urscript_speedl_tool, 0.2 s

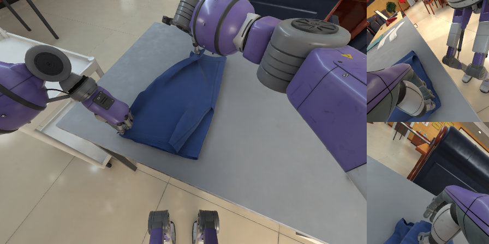R 71 369 568, 9 98 15, 50 -18 85, 30, tips 15 24 124, 21 70 126, 4 69 125, -13 69 122. L -194 403 208, -7 100 3, -93 -7 35, 0, tips 17 -42 123, 22 -54 127, 4 -48 125, -12 -47 121. Base. Head 0 60. Camera 1190, 0 87 50, 100 0 0

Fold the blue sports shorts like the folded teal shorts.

speedl(in_tool([0.033, -0.007, -0.036, 0.00, 0.00, 0.00]), a=5) # right
rq_move(175) # right
set_thumb([0.000, 0.000, 0.000]) # right
set_index([0.000, 0.000, 0.000]) # right
set_middle([0.000, 0.000, 0.000]) # right
set_ring([0.000, 0.000, 0.000]) # right
speedl(in_tool([0.000, 0.000, 0.000, 0.00, 0.00, 0.00]), a=5) # left
rq_move(255) # left
set_thumb([0.000, 0.000, 0.000]) # left
set_index([0.000, 0.000, 0.000]) # left
set_middle([0.000, 0.000, 0.000]) # left
set_ring([0.000, 0.000, 0.000]) # left
set_base([0.000, 0.000, 0.00])
set_head([0.00, 0.00])
